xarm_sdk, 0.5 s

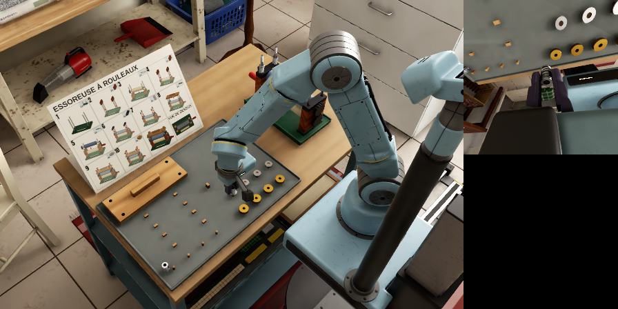R 346 265 128, 0 1 -100, -3 -100 -1, 16. Base. Camera -168 756 1168, 45 -43 -78, -69 -72 0
arm.set_servo_cartesian([346.3, 265.3, 128.0, -179.6, 0.0, -1.6])
arm.set_gripper_position(192)
base.move(0.0, 0.0, 0.0)

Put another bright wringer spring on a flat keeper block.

arm.set_servo_cartesian([364.6, 152.7, 171.0, -179.7, 0.1, -1.7])
arm.set_gripper_position(0)
